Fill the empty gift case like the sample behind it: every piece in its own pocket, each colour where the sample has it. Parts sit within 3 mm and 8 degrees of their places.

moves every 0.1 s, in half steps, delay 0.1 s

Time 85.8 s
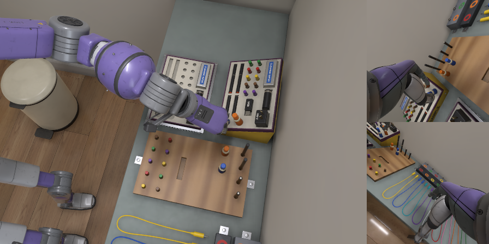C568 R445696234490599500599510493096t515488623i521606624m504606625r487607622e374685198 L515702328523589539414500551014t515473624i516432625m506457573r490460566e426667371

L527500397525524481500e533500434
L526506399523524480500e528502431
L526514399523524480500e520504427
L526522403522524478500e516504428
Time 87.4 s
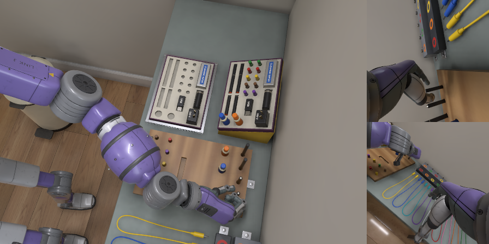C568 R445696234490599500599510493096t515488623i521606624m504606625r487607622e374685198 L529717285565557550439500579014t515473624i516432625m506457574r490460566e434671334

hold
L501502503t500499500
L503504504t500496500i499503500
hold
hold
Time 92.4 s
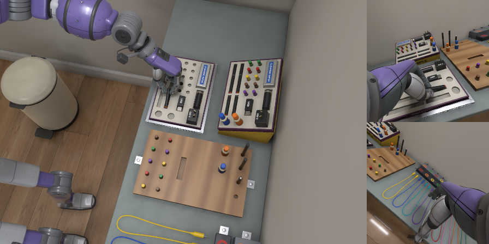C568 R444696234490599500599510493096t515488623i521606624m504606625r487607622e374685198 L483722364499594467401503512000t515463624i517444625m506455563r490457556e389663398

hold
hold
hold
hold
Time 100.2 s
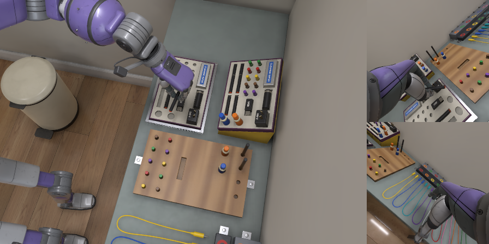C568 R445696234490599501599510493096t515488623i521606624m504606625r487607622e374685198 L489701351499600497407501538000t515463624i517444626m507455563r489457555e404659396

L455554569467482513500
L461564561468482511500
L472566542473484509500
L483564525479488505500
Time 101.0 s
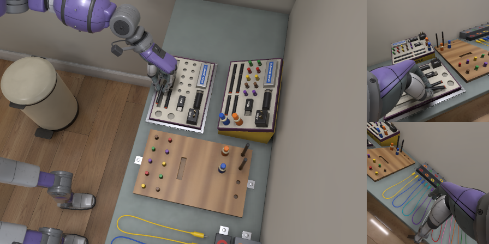C568 R445696234490599500599510493096t515488623i521606624m504606625r487607622e374685198 L478721365492594466402500521000t515463624i517444626m507455563r489457555e388659401

hold
L500500500
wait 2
L499510502494492499500
L496518503490486497500t503490497
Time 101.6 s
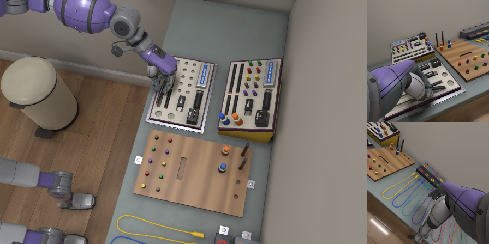C568 R445696234490599500599510493096t515488623i521606624m504606625r487607622e374685198 L478721365493594466402500521000t515463624i517444626m507455563r489457555e388659401

L496516500492488498500
L498506495
hold
L499500497
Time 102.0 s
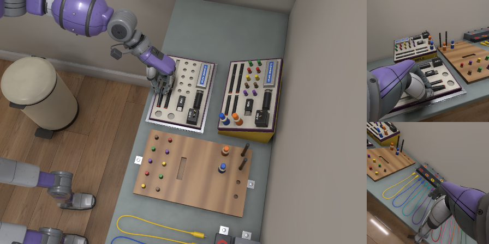C568 R445696234490599500599510493096t515488623i521606624m504606625r487607622e374685198 L478723365496592461401502515000t516463624i517444626m507455563r489457555e386661401

hold
hold
hold
L500502500497500501500t501495498i500506498
L500502500496500500500t501500500i500501500
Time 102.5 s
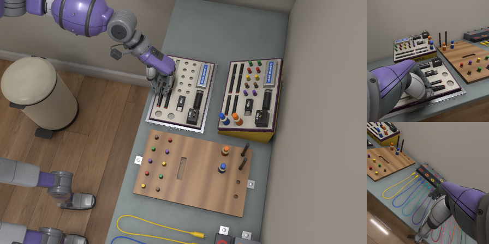C568 R445696234490599500599510493096t515488623i521606624m504606625r487607622e374685198 L478723365496592461401502515000t516463624i517444626m507455563r489457555e386661401

Lt500501500i500499500
Lt500501500i500498500
Lt500502500i500498500
Lt500503500i500497500
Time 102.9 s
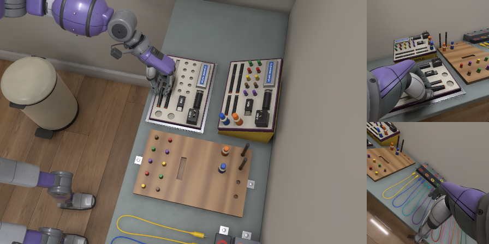C568 R445696234490599500599510493096t515488623i521606624m504606625r487607622e374685198 L478723364496591460401502515001t516465624i517443626m507455563r489457555e386661400

L500488500502500501500t500505500i499494500m500501504r500502504e503484508
L501472498504502500500t500505500r501503506
L502448496513506497500t499503500m500501508r501502508
L504432491520510496500
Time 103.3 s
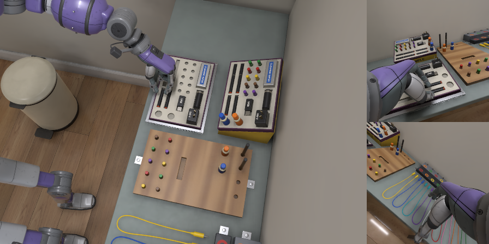C568 R445696234490599500599510493096t515488623i521606624m504606625r487607622e374685198 L478721364496592461401502515007t516469624i516438626m507456566r489459559e386658402

L512412484527514495500r500500504
L520408474530518493500m500500502r500500503
L529408465533520492500m500500502
L536416455531520491500
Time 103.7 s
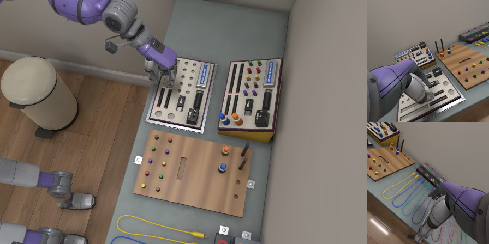C568 R445696234490599500599510493096t515488623i521606624m504606625r487607622e374685198 L480705362496598478403502525009t515471624i516436626m507457571r490460565e390650405

L545420444532518489500m499500502
L551432438533518487500
L555444434531520486500
L558452428531520486500
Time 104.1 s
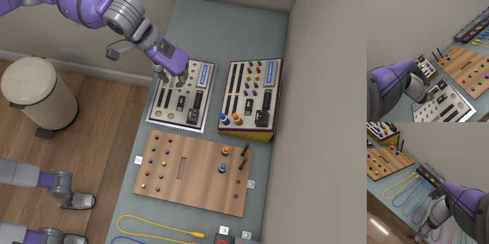C568 R445696234490599500599510493096t515488623i521606624m504606625r487607622e374685198 L489689353502600501407501537009t515471624i516436626m506457573r490460566e403653400

L561464426530520484500
L563474422529518483500
L563486422529518483500
L563496422529520481500
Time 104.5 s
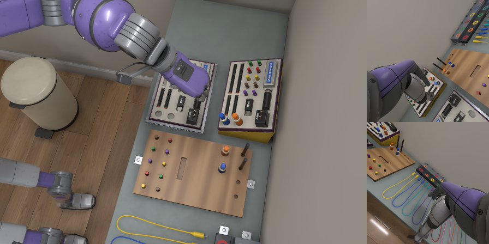C568 R445696234490599500599510493096t515488623i521606624m504606625r487607622e374685198 L502681339514597522414501550009t515471624i516436626m506457574r490460566e421656387

L565508423529520478500
L565518423527520478500
L561530426527518478500
L557542430525518477500
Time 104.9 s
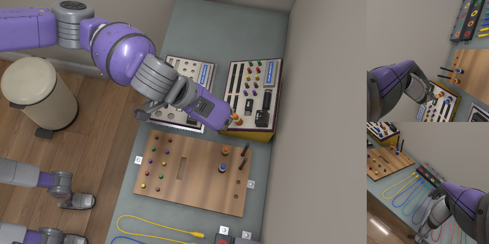C568 R445696234490599500599510493096t515488623i521606624m504606625r487607622e374685198 L517681323530587538421500562009t515471624i516436626m506457574r490460566e433657371

L553558435525520477500
L547572441523520476500
L538586454521520475500
L526596466521520475500
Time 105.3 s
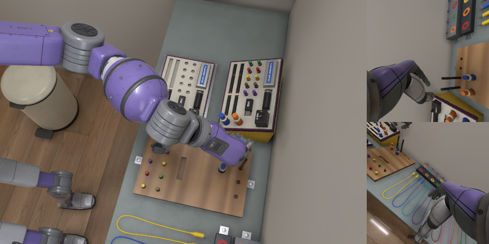C568 R445696234490599500599510493096t515488623i521606624m504606625r487607622e374685198 L529691310548573548430500571009t515471624i516436626m506457574r490460566e437661358

L513588482517516479500
L504580491512512484500
L501560498
L499542502
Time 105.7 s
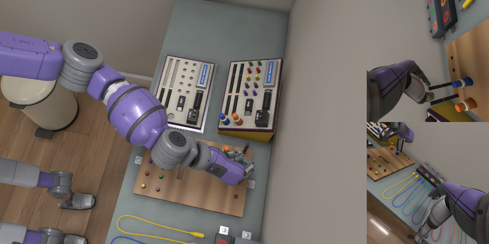C568 R445696234490599500599510493096t515488623i521606624m504606625r487607622e374685198 L533705306562560550438499578009t515471624i516436626m506457574r490460566e434667351

L499522502
Le502498505
hold
hold
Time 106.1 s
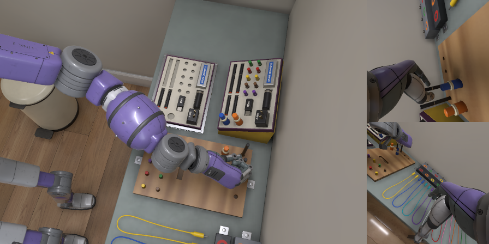C568 R445696234490599500599510493096t515488623i521606624m504606625r487607622e374685198 L533713305565557550439500579009t515471624i516436626m506457574r490460566e433669350

hold
hold
Lt500498500i500504499
Lt500495500i500506500
hold
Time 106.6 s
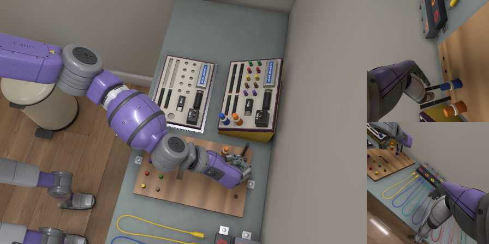C568 R445696234490599500599510493096t515488623i521606624m504606625r487607622e374685198 L533713305565558550439500579007t515470624i516438625m506457574r490460566e434669350

Lt500496500i500505500
Lt500496500i500506500
Lt500496500i501506500
Lt500499500i500503500
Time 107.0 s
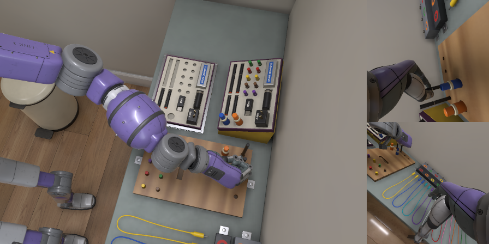C568 R445696234490599500599510493096t515488623i521606624m504606625r487607622e374685198 L533713305565558550439500579000t515465624i516443626m506457574r490460566e434669350

L500498500t501496498i501506497r500500499
L500486500t501491497i501509496m501500497r500500497
L502470501t501488496i502511495
L497450510493496505500i502510496m500500497r500500497
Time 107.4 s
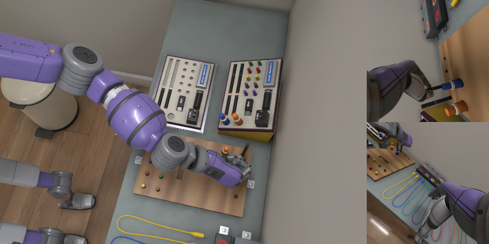C568 R445696234490599500599510493096t515488623i521606624m504606625r487607622e374685198 L533711305565558550439500579000t515465624i516445625m506457572r490460564e434669350

L491438522488492516500i502511496m500500497r500500497
L481436542482486522500m500500497
L472440562478484527500m500500497r500500497
L465456574476482526500
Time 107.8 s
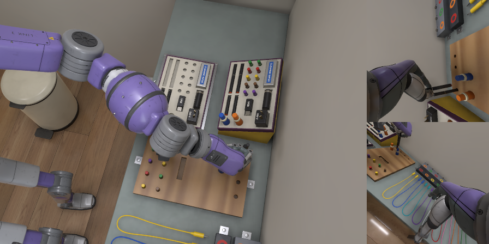C568 R445696234490599501599510493096t515488623i521606624m504606625r487607622e374685198 L531700310557567548435500576000t515464624i516445625m506457569r490459561e435664357

L463464580474482525500m500500497r500499497
L461476583473482527500
L460482585473482527500e472476571
L461490588474482525500m500499497r500499498e466476568
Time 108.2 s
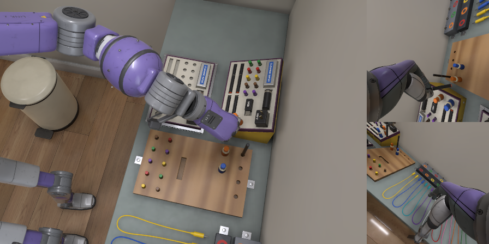C568 R445696234490599501599510493096t515488623i521606624m504606625r487607622e374685198 L521693327535585539425501566000t515464624i516445625m506457566r490459558e431660371

L460492590473482522500e459478569
L458498589471482522500
L458504589470482521500
L461506588470482521500
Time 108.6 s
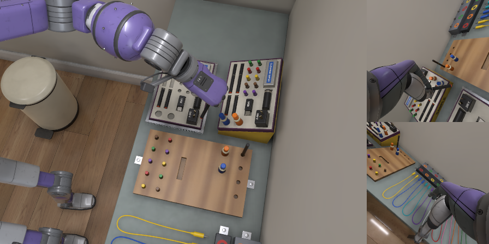C568 R445696234490599501599510493096t515488623i521606624m504606625r487607622e374685198 L512693344517595524417501556000t515464624i516445625m506456563r490458556e423656385

L460512590470482521500
L459516587469482518500
L460522585467482517500
L460528585467482517500
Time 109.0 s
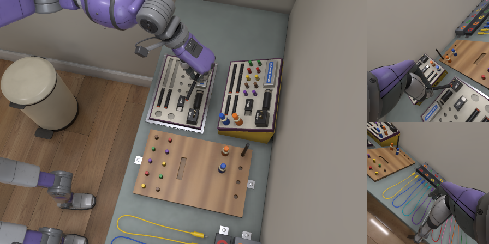C568 R445696234490599501599510493096t515488623i521606624m504606625r487607622e374685198 L503695361503600504411501545000t515464624i516445625m506456563r490458556e412652395

L460534585468482515500t502489496m500499499r500499500
L462542582466482514500
L465550574467482513500
L470562565467484513500
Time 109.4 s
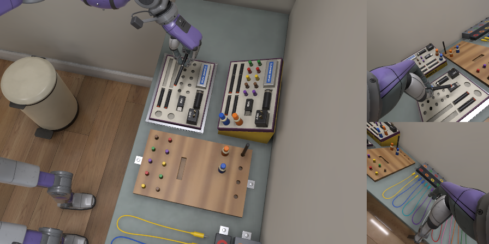C568 R445696234490599501599510493096t515488623i521606624m504606625r487607622e374685198 L494703377493598479406501533000t515464624i516445625m506455562r490457556e403650401

L472570557468484511500
L481572538473486509500
L488566523481490506500
L496544507490494502500
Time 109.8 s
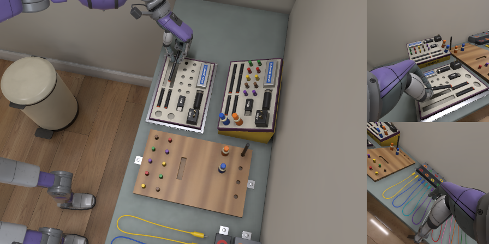C568 R445696234490599500599510493096t515488623i521606624m504606625r487607622e374685198 L489716387490590459403500523000t515464624i516445625m506455562r490457556e401656399

L499526502
L500512500
hold
hold
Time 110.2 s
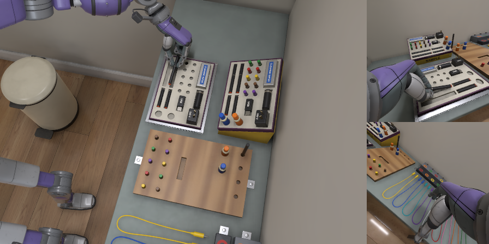C568 R445696234490599500599510493096t515488623i521606624m504606625r487607622e374685198 L489721387491589456402501521000t515464624i516445625m506455562r490457556e402660396

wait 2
L500510500495496502500
L501520503490490502500
L499518497
L499506493497496501500
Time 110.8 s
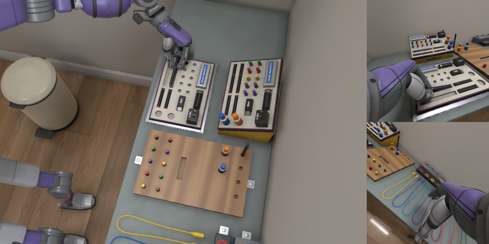C568 R445696234490599500599510493096t515488623i521606624m504606625r487607622e374685198 L489724387492587452401500517000t515464624i516445625m506455562r490457556e403661395

L499500493
hold
hold
Lt503489497
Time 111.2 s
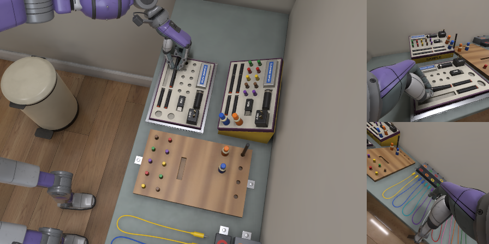C568 R445696234490599500599510493096t515488623i521606624m504606625r487607622e374685198 L489724386492587452401500516000t515464624i516445625m506455562r490457556e402662395

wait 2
L500500500497500501500t502495498i501505498
L500502500496500500500t500500499i500501500
Lt500501500i500499500
Lt500502500i500498500
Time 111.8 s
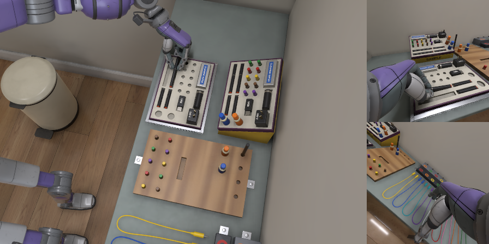C568 R445696234490599500599510493096t515488623i521606624m504606625r487607622e374685198 L489724386492586450401501516001t515465623i516444626m506455562r490457556e403662394

Lt500502500
L498500499t500503500i500497500
L498488499502500501500t500507501i499493500m500501504r500502504
L500472500504500500500t500508501i499494500m500500505r500501505
